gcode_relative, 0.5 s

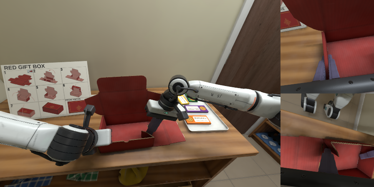R 429 -87 33, -6 37 -93, 1 93 37, 0. L 451 119 24, 58 -1 -82, -2 -100 0, 9. Base. Camera 157 -12 451, 81 -11 -57, -14 -99 0

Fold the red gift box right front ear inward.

T1 G91 G1 X-4.1 Y5.9 Z0.4 A-0.2 B0.1 C0.1 S0.0
T2 G91 G1 X0.0 Y0.0 Z0.0 A0.0 B0.0 C0.0 S0.0
